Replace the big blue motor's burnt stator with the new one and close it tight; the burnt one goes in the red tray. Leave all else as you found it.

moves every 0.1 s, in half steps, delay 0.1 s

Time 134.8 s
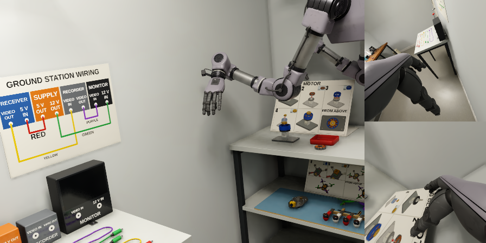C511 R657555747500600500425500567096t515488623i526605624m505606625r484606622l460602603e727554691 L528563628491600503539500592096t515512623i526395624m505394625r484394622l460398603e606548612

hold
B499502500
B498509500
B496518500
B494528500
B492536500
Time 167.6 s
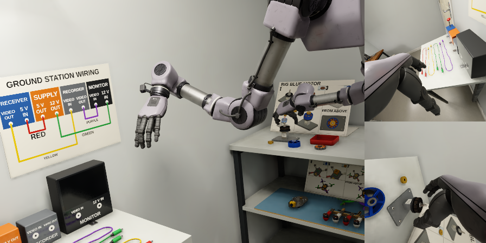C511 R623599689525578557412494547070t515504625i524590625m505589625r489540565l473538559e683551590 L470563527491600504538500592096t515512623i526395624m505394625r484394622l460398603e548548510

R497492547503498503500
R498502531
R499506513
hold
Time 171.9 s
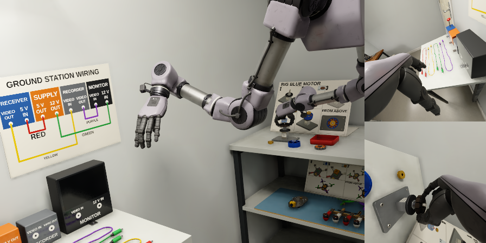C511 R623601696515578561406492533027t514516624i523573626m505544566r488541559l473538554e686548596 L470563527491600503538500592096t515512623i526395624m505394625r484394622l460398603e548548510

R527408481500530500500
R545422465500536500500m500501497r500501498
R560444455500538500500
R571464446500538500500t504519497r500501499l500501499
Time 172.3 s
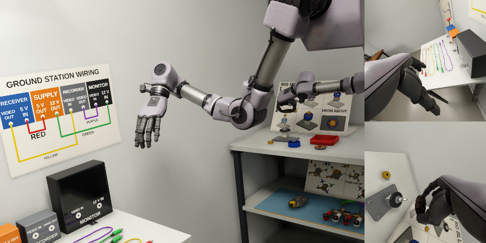C511 R630583691527578557415492552028t513516624i523573626m505545563r488542556l473538552e697542595 L470563527491600504538500592096t515512623i526395624m505394625r484394622l460398603e548548510

R577486443500538500500
R579508440501540499500
R577526443500538497500
R571544446499538499500
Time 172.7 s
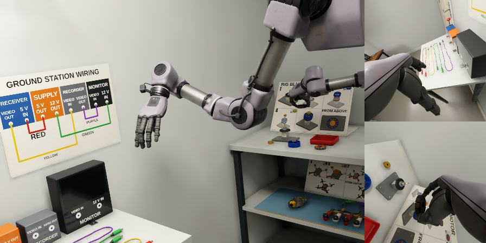C511 R646581679541578548432491573028t514516624i523573626m505545563r488543556l472539551e708537589 L470563527491600504538500592096t515512623i526395624m505394625r484394622l460398603e548548510

R567558453499538499500
R556572459500538500500
R546584467500538500500
R534588477500538500500
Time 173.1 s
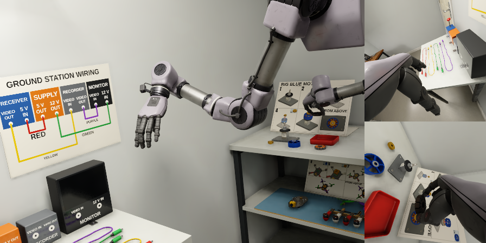C511 R659594669552578535454491588028t515516624i523573626m505545563r488543556l472539551e704542577 L470563527491600503538500592096t515512623i526395624m505394625r484394622l460398603e548548510

R521586487499534499500
R511576491499528499500
R503552497500520500500
R500530500500512500500
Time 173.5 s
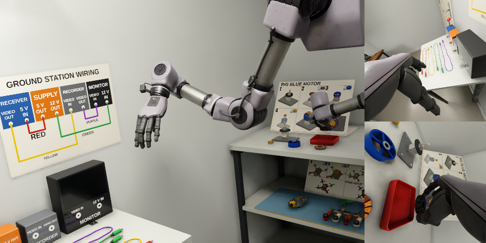C511 R663610666559578522475492596028t515516624i523573626m505545563r488543556l472539551e692550574 L470563527491600503538500592096t515512623i526395624m505394625r484394622l460398603e548548510

R499512501
hold
R501500501500500500500
hold
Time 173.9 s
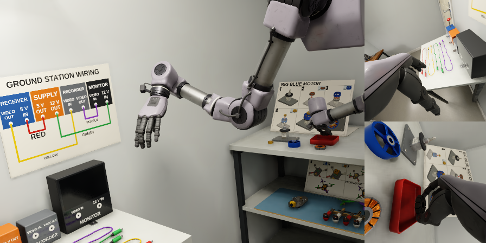C511 R663613666560578520478492597028t515516624i523573626m505545563r488543556l472539551e690551574 L470563527491600503538500592096t515512623i526395624m505394625r484394622l460398603e548548510

hold
hold
R504514499
R507530498
R504538499
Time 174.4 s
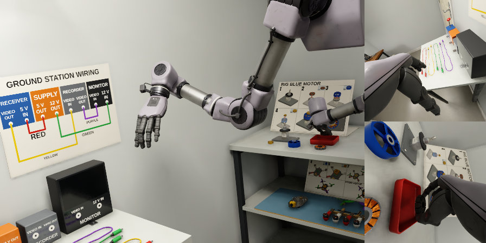C511 R664615666560578520478492597028t515516624i523573626m505545563r488543556l472539551e690551574 L470563527491600503538500592096t515512623i526395624m505394625r484394622l460398603e548548510

R500536500
R500528500
R500518500
R500508500
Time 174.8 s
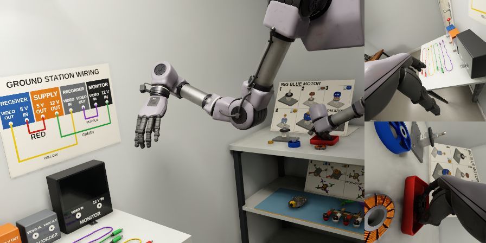C511 R664622666560578520478492597028t515516624i523573626m505545563r488543556l472539551e687552574 L470563527491600503538500592096t515512623i526395624m505394625r484394622l460398603e548548510

Rt502518497l500501499
hold
hold
R500500500500500500500
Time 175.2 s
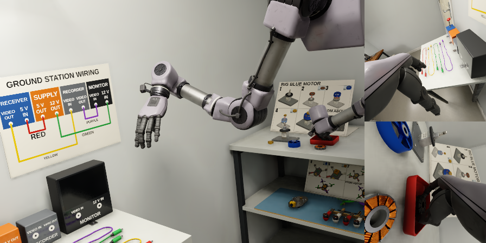C511 R664622666560578520478491597028t514516624i523573626m505545563r488543556l472540550e687552574 L470564527491600503538500592096t515512623i526395624m505394625r484394622l460398603e548548510

hold
hold
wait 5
R500502500t503513498i499488497
R501504499500498500500t501504500i500496500
